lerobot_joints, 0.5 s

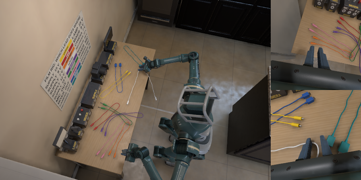R joints 81 87 -97 104 -119 33 34, 514 -471 810, 71 -1 -70, -2 -100 0, 25. L joints 143 80 -124 129 -99 74 49, 441 328 985, 61 0 -79, 0 -100 0, 12. Torso joints 270. Base. Camera 322 567 2429, 10 -44 -89, -97 -25 2
{"right_j1.pos": 80.9, "right_j2.pos": 87.2, "right_j3.pos": -96.8, "right_j4.pos": 104.4, "right_j5.pos": -119.1, "right_j6.pos": 33.4, "right_j7.pos": 34.2, "right_grip.pos": 23, "left_j1.pos": 143.3, "left_j2.pos": 80.4, "left_j3.pos": -123.8, "left_j4.pos": 128.6, "left_j5.pos": -99.5, "left_j6.pos": 74.1, "left_j7.pos": 48.9, "left_grip.pos": 10, "t1.pos": 269.5, "forward.pos": 0.0, "left.pos": 0.0, "turn_left.pos": 0.0}

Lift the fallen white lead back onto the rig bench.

{"right_j1.pos": 87.0, "right_j2.pos": 95.5, "right_j3.pos": -94.1, "right_j4.pos": 113.0, "right_j5.pos": -112.8, "right_j6.pos": 41.2, "right_j7.pos": 28.6, "right_grip.pos": 59, "left_j1.pos": 143.5, "left_j2.pos": 80.3, "left_j3.pos": -123.9, "left_j4.pos": 128.5, "left_j5.pos": -99.5, "left_j6.pos": 74.1, "left_j7.pos": 48.9, "left_grip.pos": 10, "t1.pos": 269.4, "forward.pos": 0.2, "left.pos": -0.2, "turn_left.pos": 0.0}
